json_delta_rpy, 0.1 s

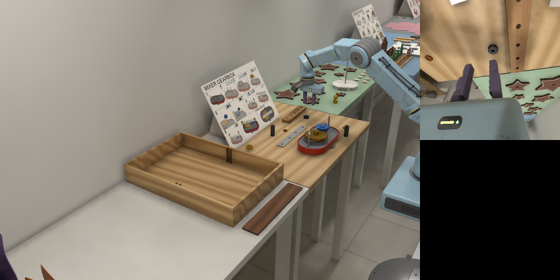R 666 -155 945, -1 0 -100, 100 0 -1, 30. Base. Camera -121 1568 1702, 56 -70 -46, -79 -61 -4

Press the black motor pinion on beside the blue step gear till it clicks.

{"arm": {"position": {"x": 4.0, "y": -4.4, "z": -15.1}, "rotation": {"roll": 0.1, "pitch": -0.1, "yaw": 0.2}}}
